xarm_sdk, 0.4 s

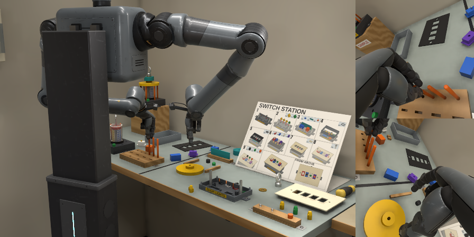R 341 -209 141, 0 0 -100, 93 37 0, 46, tips 16 4 123, 27 88 125, 6 44 75, -13 40 66. L 401 20 114, 0 -1 -100, -99 -14 0, 0, tips 17 -38 124, 24 -54 125, 6 -54 124, -13 -40 64. Base. Camera -1151 -834 581, 89 41 -21, 42 -91 -1
right.set_servo_cartesian([340.5, -209.2, 141.4, 179.9, 0.0, 111.8])
right.set_gripper_position(407)
right.move_thumb(16.3, 3.5, 123.3)
right.move_index(27.3, 88.3, 125.1)
right.move_middle(5.6, 43.6, 74.8)
right.move_ring(-13.1, 40.2, 66.3)
left.set_servo_cartesian([400.6, 19.9, 113.6, 179.8, -0.7, -82.0])
left.set_gripper_position(0)
left.move_thumb(16.8, -38.3, 123.7)
left.move_index(24.1, -54.2, 124.8)
left.move_middle(5.6, -53.9, 124.5)
left.move_ring(-13.2, -40.2, 64.1)
base.move(0.0, 0.0, 0.0)

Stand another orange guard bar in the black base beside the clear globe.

right.move_thumb(16.4, 3.6, 123.4)
right.move_index(26.8, 88.0, 125.1)
right.move_middle(5.6, 43.8, 74.5)
right.move_ring(-13.2, 40.2, 66.4)
left.set_servo_cartesian([409.6, 34.3, 140.6, 180.3, -0.6, -81.5])
left.set_gripper_position(5)
left.move_thumb(17.5, -42.5, 122.6)
left.move_index(24.1, -50.3, 123.6)
left.move_middle(5.6, -51.0, 123.4)
left.move_ring(-13.1, -40.2, 62.0)
